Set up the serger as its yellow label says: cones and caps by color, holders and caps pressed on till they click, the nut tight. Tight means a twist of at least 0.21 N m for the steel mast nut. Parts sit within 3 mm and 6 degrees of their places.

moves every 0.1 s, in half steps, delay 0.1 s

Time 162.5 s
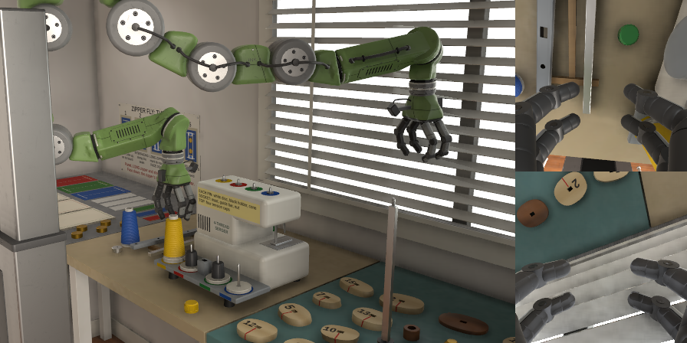C513 R596569600508599508459496591054t518465635i518535634m482534634r482465635e516514579 L442622652501600499577499436043t518530647i518470647m482470646r482530647e368570633

L524492521500486500500
L540486530500480500500
Rm500501500 L553482540500472500500
Rm500501501 L568476551500464500500
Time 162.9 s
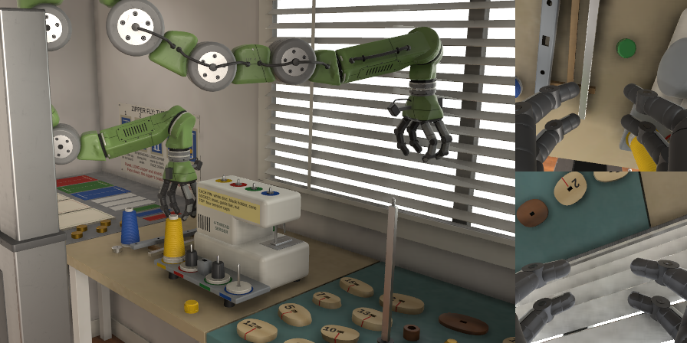C513 R596569600508599508459496591054t518465635i518535634m482534634r482465635e516514579 L449620657500600499584499446043t518530647i518470647m482470646r482530647e378569636

L579472556500460500500
L588472559500458500500
Rm500501500 L589472560501456499500
L590474559501454499500
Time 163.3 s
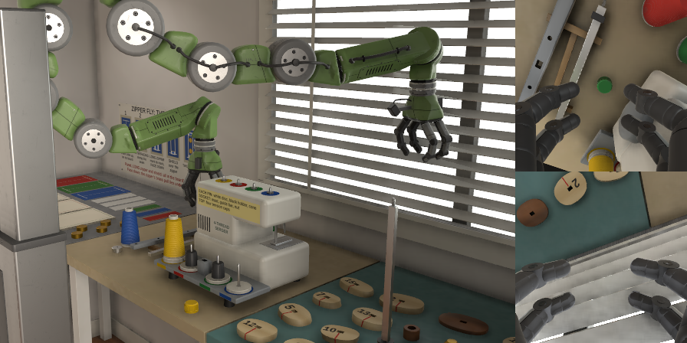C513 R596569600508599508459496591054t518465635i518535634m482535635r482465635e516514579 L467615670500600499597500474043t518530647i518470647m482470646r482530647e399565645

L590478553501456499500
L582486545501458499500
L569496538501462499500
L552510530501470499500
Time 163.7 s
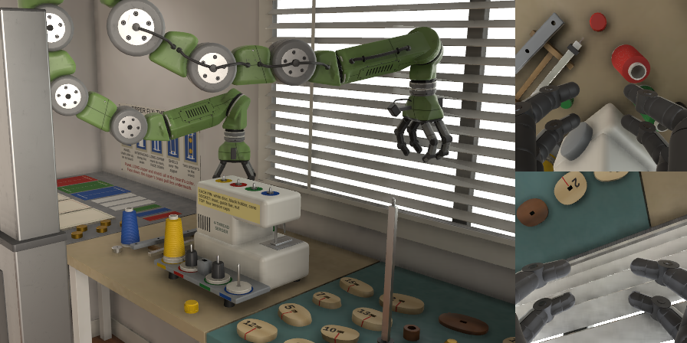C513 R596569600508599508459496591054t518465635i518535634m482535635r482465635e516514579 L486612681499600499600501506043t518530647i518470647m482470646r482530647e417557653

L537520522503476497500
L521520512503484497500
L509514505500490497500
L500508500
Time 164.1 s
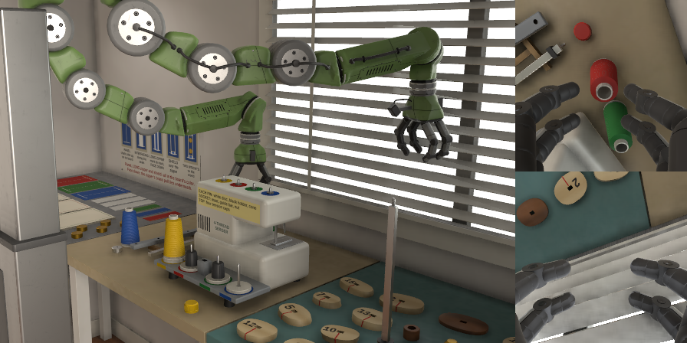C513 R596569600508599508459496591054t518465635i518535634m482535635r482465635e516514579 L494615685499600500597501522043t518530647i518470647m482470646r482530647e422554656

hold
L499500499
Rm500500499
L497500500
